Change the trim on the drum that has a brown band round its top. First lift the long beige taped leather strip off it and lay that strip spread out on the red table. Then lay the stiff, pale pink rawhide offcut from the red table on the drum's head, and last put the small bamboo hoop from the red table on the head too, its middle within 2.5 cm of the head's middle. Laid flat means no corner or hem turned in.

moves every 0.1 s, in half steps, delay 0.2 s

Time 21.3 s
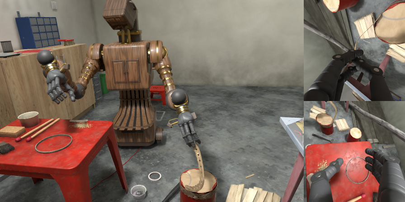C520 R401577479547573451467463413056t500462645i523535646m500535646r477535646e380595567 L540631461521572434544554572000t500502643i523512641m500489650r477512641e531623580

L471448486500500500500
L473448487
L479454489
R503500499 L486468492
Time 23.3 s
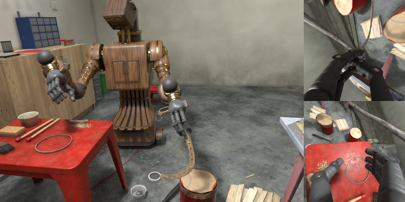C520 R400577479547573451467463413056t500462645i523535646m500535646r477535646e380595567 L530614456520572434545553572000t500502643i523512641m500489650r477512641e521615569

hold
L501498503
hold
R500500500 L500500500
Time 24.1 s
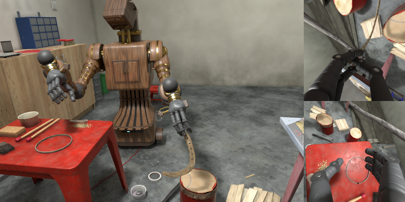C520 R400577479547573451467463413056t500462645i523535646m500535646r477535646e380596567 L530614456520572434545553572000t500502643i523512641m500489650r477512641e521615569

hold
R504498502
hold
hold
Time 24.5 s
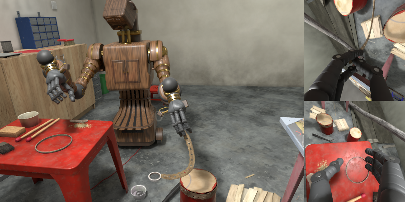C520 R400577479547573451467463413056t500462645i523535646m500535646r477535646e380595567 L530614456520572434545553571000t500502643i523512641m500489650r477512641e521615569

hold
hold
hold
hold
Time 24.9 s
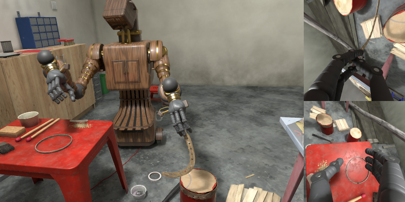C520 R401577479547573451467463413056t500462645i523535646m500535646r477535646e380595567 L530614456520572434545553572000t500502643i523512641m500489650r477512641e521615569

hold
hold
hold
hold
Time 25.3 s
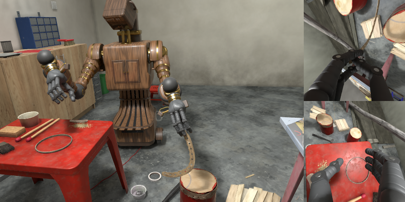C520 R401577479547573451467463413056t500462645i523535646m500535646r477535646e380595567 L530615456520572434545553572000t500502643i523512641m500489650r477512641e521615569

R499498502
L500500500
R503500499 L502500501
hold
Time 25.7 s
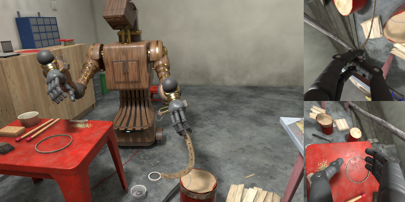C520 R400577479547573451467463413056t500462645i523535646m500535646r477535646e380595567 L530614456520572434545553572000t500502643i523512641m500489650r477512641e521615569

hold
hold
hold
hold
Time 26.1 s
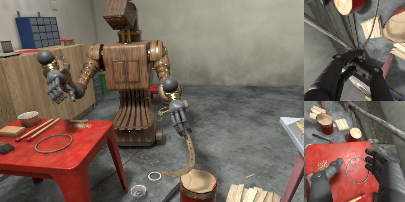C520 R401577479547573451467463413056t500462645i523535646m500535646r477535646e380595567 L530615456520572434545553572000t500502643i523512641m500489650r477512641e521615569

R497498501 L496498498
hold
hold
hold
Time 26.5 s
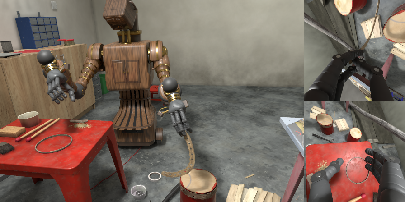C520 R400577479547573451467463413056t500462645i523535646m500535646r477535646e380595567 L530614456520572434545553572000t500502643i523512641m500489650r477512641e521615569

hold
hold
L501498503
hold
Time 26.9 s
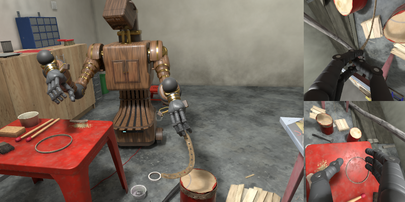C520 R400577479547573451467463413056t500462645i523535646m500535646r477535646e380595567 L530615456520572434545553572000t500502643i523512641m500489650r477512641e521615569

R500500500 L500500500
R498502499 L496498498
R497500501e498500504 L496490498e496492498
Re500498506 L498484499e498486499
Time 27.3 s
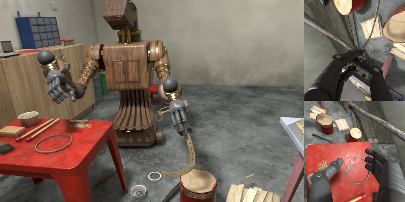C520 R401577479547573451467463413056t500462645i523535646m500535646r477535646e380595567 L531615457520572434545553572000t500502643i523512641m500489650r477512641e522615570

Re501494509 L500480500e499482502
R500500500e501494509 L502478501e499478502
Re502492512 L501474503e501474503
R502502501e502490512 L503468503e501470503
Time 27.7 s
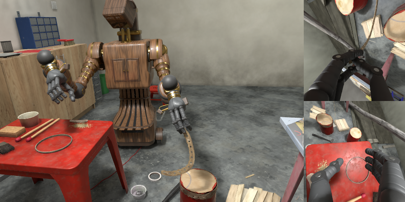C520 R400577479547573451467463413056t500462645i523535646m500535646r477535646e380595568 L530611456520572434545554572000t500502643i523512641m500489650r477512641e521612569

Re503488514 L502464501e502466501
Re503488514 L500462500e500464500
Re500486515 L500460500e500462500
Re500486515 L499456502e500460500
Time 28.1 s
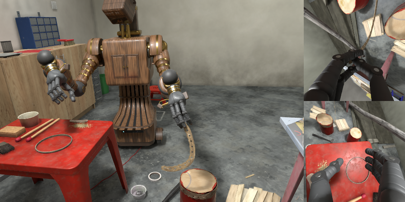C520 R401577479547573451467463413056t500462645i523535646m500535646r477535646e380592570 L530604456520572434545553572000t500502643i523512641m500489650r477512641e521606569

Re500484515 L499454502e500460500
R500500500e502484516 L500458500e500460500
R501500498e503482514 L504458500e502460501
Re503482514 L504456502e503460499
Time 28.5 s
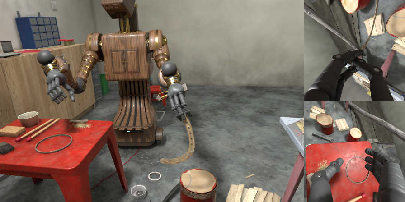C520 R400577479547573451467463413056t500462645i523535646m500535646r477535646e380589574 L530595456520572433545554571000t500502643i523512641m500489650r477512641e521597569

Re503482514 L502456501e500460500
Re502482516 L500458500e498460499
Re502480516 L500462500e499462502
R499498502e502480516 L499466502e498464504
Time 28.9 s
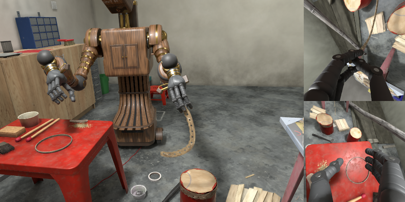C520 R401577479547573451467463413056t500462645i523535646m500535646r477535646e380585577 L530585456520572434545553572000t500502643i523512641m500489650r477512641e521588569

Re502480516 L497468501e497464503
Re500480515 L498472499e497468503
Re502484512 L498478499e499474502
R500498500 L500482500e499482502
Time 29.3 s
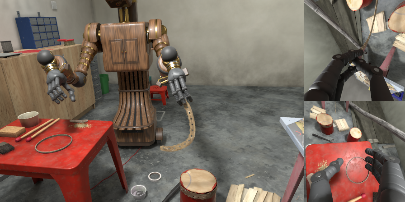C520 R400577479547573451467463413056t500462645i523535646m500535646r477535646e381580580 L530578456520572434545554572000t500502643i523512641m500489650r477512641e521580569

L500486500e500488500
L500490500
L501494503
hold
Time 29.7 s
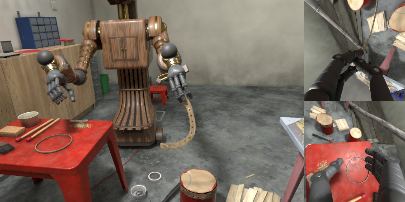C520 R401577479547573451467463413056t500462645i523535646m500535646r477535646e381577581 L530575456520572434545553572000t500502643i523512641m500489650r477512641e521576569

R498498499
L496498498
hold
hold
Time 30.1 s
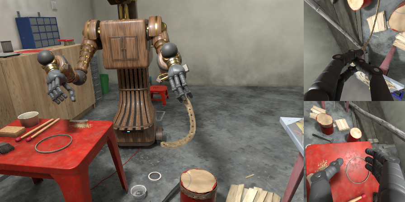C520 R401577479547573451467463413056t500462645i523535646m500535646r477535646e381577582 L530575456520572434545553572000t500502643i523512641m500489650r477512641e521575569

R500498500 L500498500
hold
R502498501 L503498503
hold
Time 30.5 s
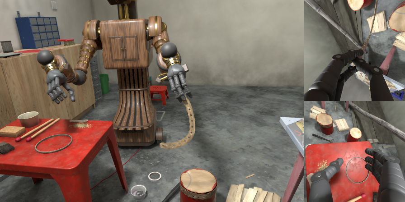C520 R400577479547573451467463413056t500462645i523535646m500535646r477535646e381577581 L530574456520572434545553572000t500502643i523512641m500489650r477512641e521575569

L502498501
R499500502 L496498500
R497504503498502495500 L478494502500502504500
R492506503498502490500 L458492502500502511500
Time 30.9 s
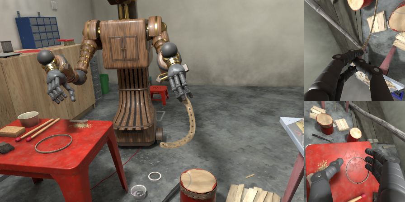C520 R401577479547573451467463413056t500462645i523535646m500535646r477535646e381577581 L530574456520572434545553572000t500502643i523512641m500489650r477512641e521575569

R490506504499502487500 L433484505499504519500
R490508504499502487500 L414484503501504524500
R494512504499500487500 L405484504501504529500
R493510501497500486500 L398480505500506530500
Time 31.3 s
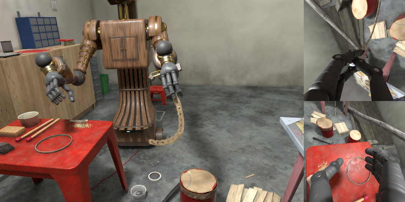C520 R399578480552569449463465414056t500462645i523535646m500535646r477535646e378579584 L518572457511573433541558570000t500502643i523512641m500489650r477512641e517575569

R492510503497502486500 L396480507499506530500
R491510505498502488500 L394480506499506530500
R490508504498502488500 L392482505498506532500
R492506503498500490500 L394482504496506531500
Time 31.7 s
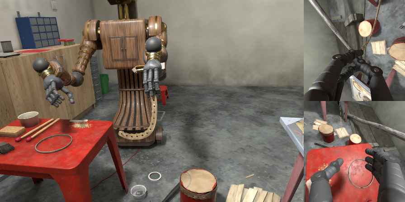C520 R398581480558563448459467415056t500462645i523535646m500535646r477535646e374581587 L496569458492574433530566569000t500502643i523512641m500489650r477512641e508574568

L396482507496506531500
R497498503 L394482506497506529500
L402486503496506526500
L412486503495506524500
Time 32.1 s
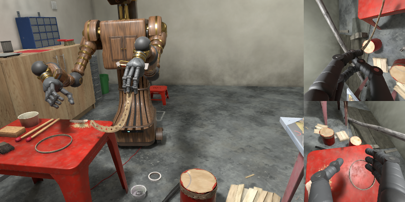C520 R397581481561559447457468415056t500462645i523535646m500535646r477535646e372582589 L472565459473568432516573567000t500502643i523512641m500489650r477512641e497573569

L436490504497504518500
L458492502497502512500
L482496501
L495498502499502502500
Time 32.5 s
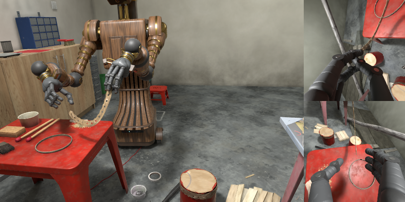C520 R396582481561559447457468415056t500462645i523535646m500535646r477535646e371582589 L455562459461561431507576564000t500502643i523512641m500488650r477512641e488573571

R502498501 L504498502
hold
L502500501
L500500500
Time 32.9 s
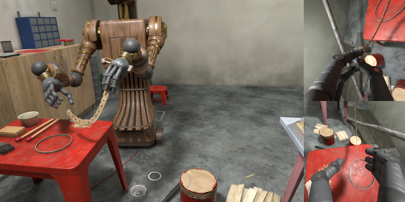C520 R396582481561559447457468415056t500462645i523535646m500535646r477535646e371582589 L454562460459560431506577564000t500502643i523512641m500488650r477512641e487573571

hold
hold
hold
hold
